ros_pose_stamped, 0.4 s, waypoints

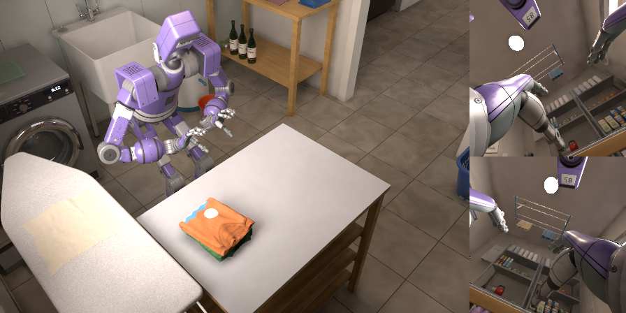R 395 -70 887, 95 30 -3, 3 0 100, 96, tips 15 -12 123, 21 106 124, 4 107 126, -13 107 121. L 394 83 888, 100 -4 -2, -2 -1 -100, 96, tips 15 12 123, 21 -103 125, 4 -106 125, -13 -106 121. Base. Camera 1569 -947 2102, -55 49 -67, 69 73 -3
right_pose: {position: {x: 0.3950, y: -0.0699, z: 0.8868}, orientation: {x: 0.424, y: 0.578, z: 0.564, w: 0.410}}
right_gripper: {position: 0.0960}
right_thumb: {thumb_x: 0.0149, thumb_y: -0.0121, thumb_z: 0.1231}
right_index: {index_x: 0.0213, index_y: 0.1056, index_z: 0.1241}
right_middle: {middle_x: 0.0035, middle_y: 0.1065, middle_z: 0.1256}
right_ring: {ring_x: -0.0126, ring_y: 0.1066, ring_z: 0.1214}
left_pose: {position: {x: 0.3941, y: 0.0834, z: 0.8881}, orientation: {x: -0.498, y: 0.513, z: -0.505, w: 0.484}}
left_gripper: {position: 0.0960}
left_thumb: {thumb_x: 0.0148, thumb_y: 0.0122, thumb_z: 0.1230}
left_index: {index_x: 0.0211, index_y: -0.1033, index_z: 0.1250}
left_middle: {middle_x: 0.0042, middle_y: -0.1060, middle_z: 0.1254}
left_ring: {ring_x: -0.0127, ring_y: -0.1064, ring_z: 0.1212}
base: {forward: 0.0000, left: 0.0000, turn_left: 0.000}

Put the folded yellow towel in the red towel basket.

right_pose: {position: {x: 0.3950, y: -0.0699, z: 0.9008}, orientation: {x: 0.429, y: 0.581, z: 0.562, w: 0.405}}
right_thumb: {thumb_x: 0.0151, thumb_y: -0.0118, thumb_z: 0.1234}
right_index: {index_x: 0.0212, index_y: 0.1059, index_z: 0.1248}
right_middle: {middle_x: 0.0036, middle_y: 0.1060, middle_z: 0.1255}
right_ring: {ring_x: -0.0128, ring_y: 0.1059, ring_z: 0.1213}
left_pose: {position: {x: 0.3941, y: 0.0834, z: 0.9021}, orientation: {x: -0.503, y: 0.517, z: -0.500, w: 0.479}}
left_gripper: {position: 0.0959}
left_thumb: {thumb_x: 0.0148, thumb_y: 0.0119, thumb_z: 0.1235}
left_index: {index_x: 0.0212, index_y: -0.1056, index_z: 0.1243}
left_middle: {middle_x: 0.0042, middle_y: -0.1062, middle_z: 0.1254}
left_ring: {ring_x: -0.0126, ring_y: -0.1066, ring_z: 0.1211}
base: {forward: 0.0004, left: 0.0003, turn_left: 0.000}
